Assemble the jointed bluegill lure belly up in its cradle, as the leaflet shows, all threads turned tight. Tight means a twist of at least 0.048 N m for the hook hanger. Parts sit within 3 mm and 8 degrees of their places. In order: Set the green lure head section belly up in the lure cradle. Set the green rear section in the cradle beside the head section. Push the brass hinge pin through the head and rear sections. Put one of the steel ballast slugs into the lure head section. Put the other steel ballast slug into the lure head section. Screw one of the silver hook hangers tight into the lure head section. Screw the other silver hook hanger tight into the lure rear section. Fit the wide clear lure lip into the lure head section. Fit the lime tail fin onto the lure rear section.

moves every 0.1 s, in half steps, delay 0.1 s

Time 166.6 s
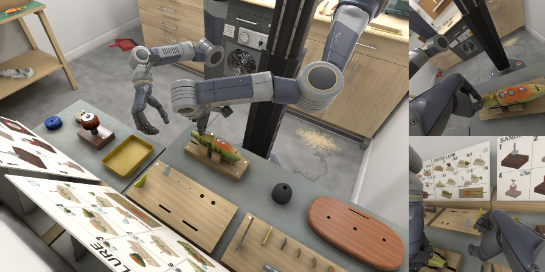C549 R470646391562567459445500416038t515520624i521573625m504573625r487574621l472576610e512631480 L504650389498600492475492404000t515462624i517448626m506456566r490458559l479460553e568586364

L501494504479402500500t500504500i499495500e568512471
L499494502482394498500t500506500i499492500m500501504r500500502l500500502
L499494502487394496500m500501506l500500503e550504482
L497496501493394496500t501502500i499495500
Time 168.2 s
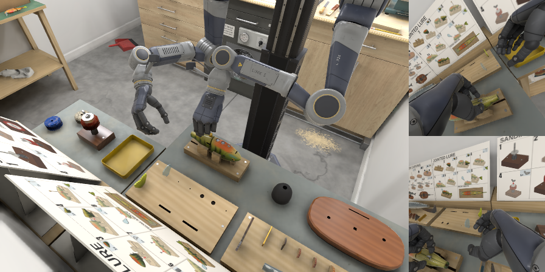C549 R470646391562567459445500416038t515520624i521573625m504573625r487574621l472576610e511631480 L504650389499600500541500591006t515468624i516438626m507457574r490459566l479461560e584609373

hold
hold
L504500501
L503500503
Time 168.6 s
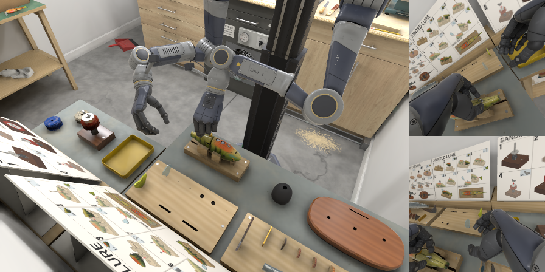C549 R470646391562567459445500416038t515520624i521573625m504573625r487574621l472576610e511631480 L504650388500600500540501592006t515468624i516438626m507457574r490460566l479461560e583609374

hold
hold
Li500501500
Lt500496500i501505500e498494493
L504498501500504500500
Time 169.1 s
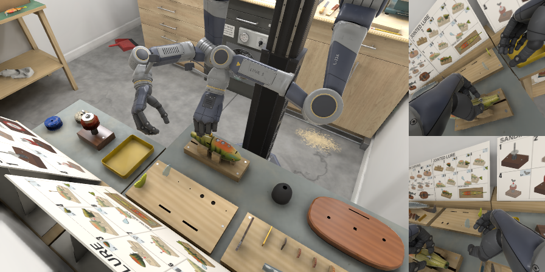C549 R470646391562567459445500416038t515520624i521573625m504573625r487574621l472576610e511631480 L504650389500600499540500592006t515468624i516438626m507457574r490460566l479461560e583610374

L502498501500506500500t500496500i501505500
L502498501500510500500t500496500i500505500
L502498501500518500500i500505500
L502498501503530499500t499496500i500505499
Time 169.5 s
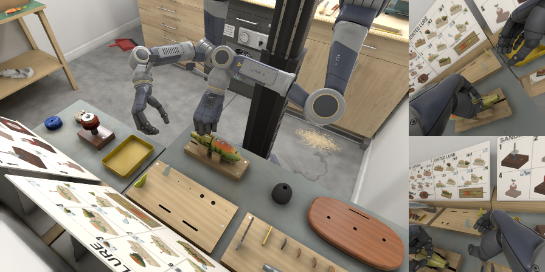C549 R470646391562567459445500416038t515520624i521573625m504573625r487574621l472576610e511631480 L505650389500600500544500590000t515464624i517444626m507457574r490460566l479461560e583609373

L500500500509562492500t499496500e541478462
L499500497515594486500t500499500i500501500
L498498499514608481500t501497499i501505499l500500499e538446445
L497496501510608482500t501493497i502510497m500500497r500500497l500500497
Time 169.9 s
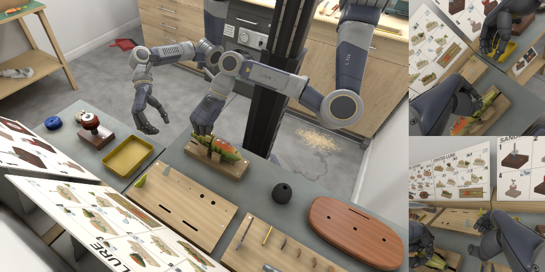C549 R470646391562567459445500416038t515520624i521573625m504573625r487574621l472576610e511631480 L504650389507600504579492561000t515461625i516447626m507457574r490460566l479461560e591604366

L497496503507606485500t500490496i502513495
L498498506504604487500m500500497r500500497
L500498508500604492500t500489496i502512495m500500497r500500497l501499498e469448478
L501496509499604496500i502511496m500500497r500500497l501499498e467456486
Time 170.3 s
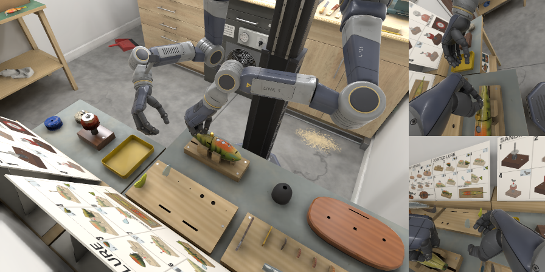C549 R470646391562567459445500416038t515520624i521573625m504573625r487574621l472576610e512631480 L504650389522598496597478486000t516461624i517449625m507457571r490460563l479461557e591592357

L505496506500602500500m500500497l501499498e469478499
L505496506505602504500m500500497r500500497l500500498
L505498504509604505500
L506498502513606506500m500500497r500499497l500500498e453496517
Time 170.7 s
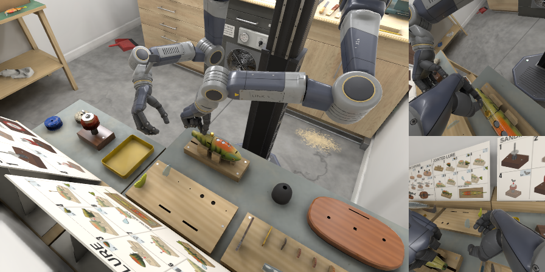C549 R470646391562567459445500416038t515520624i521573625m504573625r487574621l472576610e512631480 L504650389514597482559477423000t515461624i517449625m507457567r490460560l479459554e584587356

L506500500517608505500
L505500497521610500500m500499498l500499498
L503500497522598496500
L502498501513558498500m500499498r499499499e446484527
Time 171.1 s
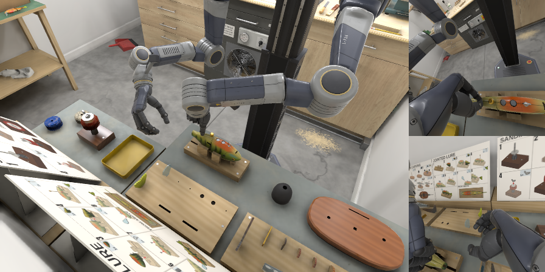C549 R470646391562567459445500416038t515520624i521573625m504573625r487574621l472576610e512631480 L504650389499600490485490402000t515461624i517450625m507456564r491459557l479459552e572586362

hold
Lt499491497i501507497m500499499r499499499l500499499
L504498499t499495499i501504499m500500501r500499500
Lm500500502r500499501l500500501
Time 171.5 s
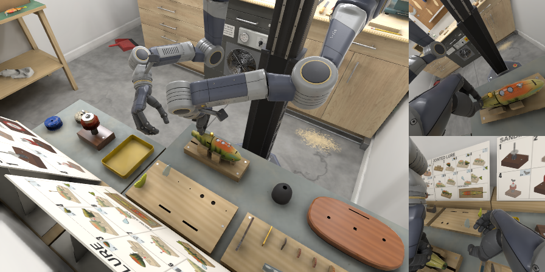C549 R470646391562567459445500416038t515520624i521573625m504573625r487574621l472576610e512631480 L504650389498600497460496408000t517461624i517450625m507455563r490458557l478458551e565584365

Lm500501503r500500502l501501502
Lt499496498
L502498501499496502500t500498499i500502499m500500501l501500500
L504498501497488501500t500499500i500499500m500499498r500500499l500500499
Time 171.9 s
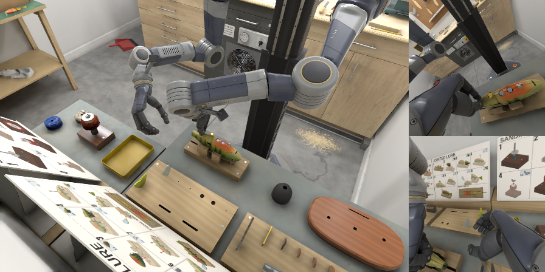C549 R470646391562567459445500416038t515520624i521573625m504573625r487574621l472576610e511631480 L504650389498600496461496408000t516462624i517449626m507456565r490458558l479459553e565584365

L504496501493474502500t500501500i499497500r500500498
L503496503491456503500t500501500i499495501l500499499
L501496503487434502500t500502499i499493501l500499499e552508474
L501494504482410498500t500506499i499485501m500501503r500500502l500500501
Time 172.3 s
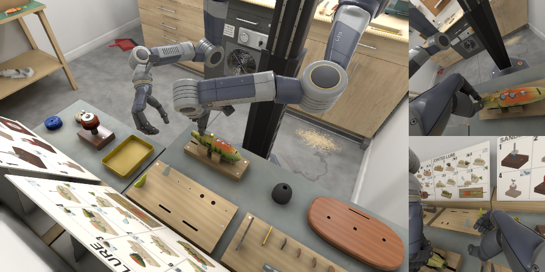C549 R470646391562567459445500416038t515520624i521573625m504573625r487574621l472576610e511631480 L504650389498600491479491403000t516464625i517450625m507455564r490458557l478459552e571585362

L499494504482398497500t499507499i498482500m500501506l500500503e558502474
L499496502487396496500t499505500i498487500r500501506l501502505
L498496499491396495500t499500501i499499499m500500503r500501504l501503504
L497498501497394497500m500500502l501502504e539532502
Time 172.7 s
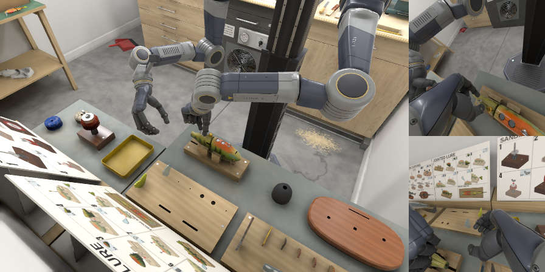C549 R470646391562567459445500416038t515520624i521573625m504573625r487574621l472576610e512631480 L504649389511598481548478415011t515470624i515434626m507456569r490458559l478459554e582586357

L500500500498392499500m500500502r500500502l500501503e540558519
L501498496501390504500r500500502
L504500495501390509500i500501500m499500502r500500502l500500502
L508504496498392514500m499500502r500500502
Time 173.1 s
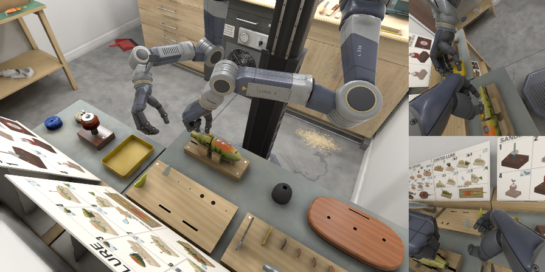C549 R470646391562567459445500416038t515520624i521573625m504573625r487574621l472576610e512631480 L504648389522597494594478476007t515469625i515437626m507456571r490459563l478461558e591595359

L506504500495392517500m500500502
L506504500490390520500m500500502e490556547
L508506502486386519500m500500502r500501501
L505504504486386512500e433536561
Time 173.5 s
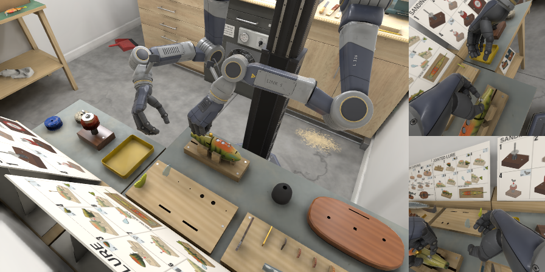C549 R470646391562567459445500416038t515520624i521573625m504573625r487574621l472576610e512631480 L504649388508600505584491554007t515469625i515438626m506456573r490459565l478461560e593606367

L503504503490394505500
L503502503494432500500
hold
L506500500499496497500
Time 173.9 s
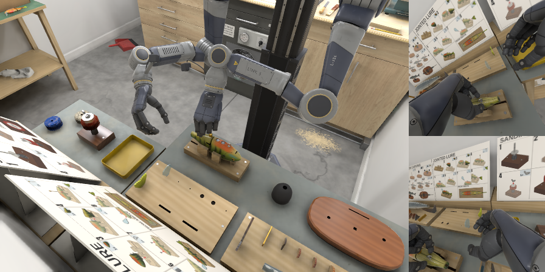C549 R470646391562567459445500416038t515520624i521573625m504573625r487574621l472576610e511631480 L504650389499600500529500596007t515469625i515438626m506456574r490460566l478461560e581612378

hold
Lt500494500i501505500
Lt500493500i501506500
L501500503500502500500i501506500
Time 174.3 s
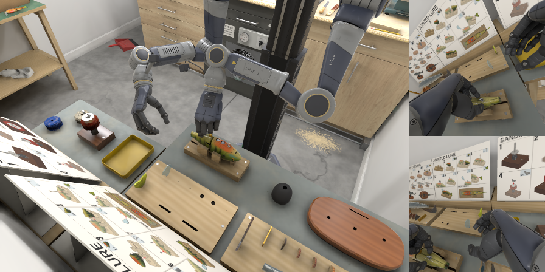C549 R470646391562567459445500416038t515520624i521573625m504573625r487574621l472576610e511631480 L505650389500600500527500596005t515468625i515439626m506456574r490460566l478461560e580612379

Lt500493500i500506500
L502500501500502500500t500494500i500506500
L503498499500506500500t500496499i500504499
L503498499500508500500t501492497i502508497m500500499r500500499l500500499
